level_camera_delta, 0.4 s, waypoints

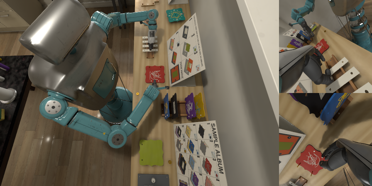R 53 805 341, 10 41 91, -4 91 -40, 13, tips 15 33 124, 21 61 125, 4 61 125. L 34 834 666, 0 100 0, 0 0 100, 19, tips 16 -23 106, 17 -71 108, 6 -44 74. Base. Camera 1718, -6 95 32, 100 6 0

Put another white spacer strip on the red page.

R500500500500500500501t500500500i500500500m500499500 L500541500500500500501t500499500i500502500m500500500 B500500500
